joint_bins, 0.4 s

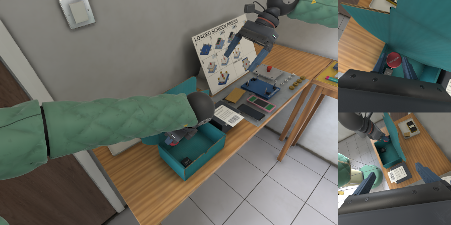R joints 120 63 -96 112 -46 71 -37, 662 -223 311, 3 64 -77, 100 -6 0, 110. L joints 128 31 -117 129 -95 78 116, 636 71 123, 44 19 -88, 39 -92 0, 42. Torso joints 459. Base. Camera 247 250 639, 67 -30 -68, -48 -87 -9

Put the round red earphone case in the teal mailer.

128 128 128 128 128 128 128 255 126 122 129 124 129 131 136 96 128 128 128 128
